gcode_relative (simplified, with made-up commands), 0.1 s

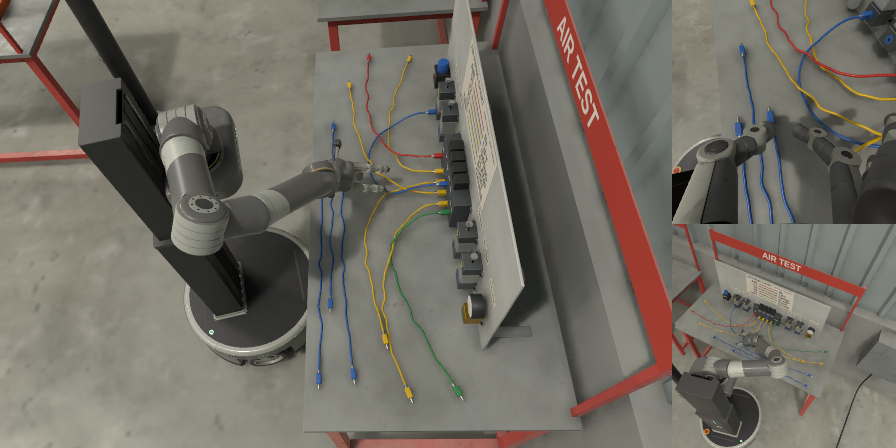R 462 -11 95, 32 58 -75, 88 -48 0, 21, tips 0 -23 176, 30 125 156, 0 21 178, -30 125 156. Base. Camera 343 -923 1368, 3 50 -87, 97 -21 -8

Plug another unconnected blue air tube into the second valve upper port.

G91 G1 X-3.9 Y2.4 Z-7.7 A0.3 B-0.1 C1.8 S20.2
